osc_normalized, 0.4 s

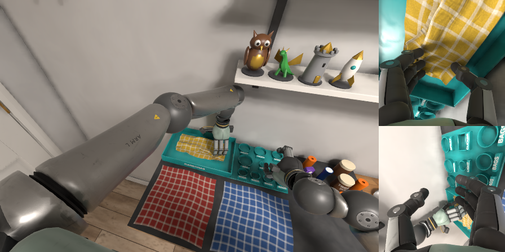R 559 -171 151, 82 8 -57, -58 12 -81, 49, tips 0 -34 145, 23 33 147, 0 33 147, -23 33 147. L 663 49 24, -3 0 -100, 94 34 -3, 47, tips 0 26 145, 23 -41 148, 0 -39 148, -23 -40 148. Base. Camera 133 24 651, 69 22 -69, 31 -95 0

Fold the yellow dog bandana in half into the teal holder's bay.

[0.000, 0.000, 0.000, 0.000, 0.000, 0.000, 0.22, 0.000, 0.000, 0.000, 0.000, 0.000, 0.000, 0.000, 0.000, 0.000, 0.000, 0.000, 0.000, 0.000, 0.000, 0.000, 0.000, 0.000, 0.000, 0.04, 0.000, 0.000, 0.000, 0.000, -0.040, -0.008, 0.000, -0.042, -0.006, 0.000, -0.034, -0.006, 0.000, 0.000, 0.000]
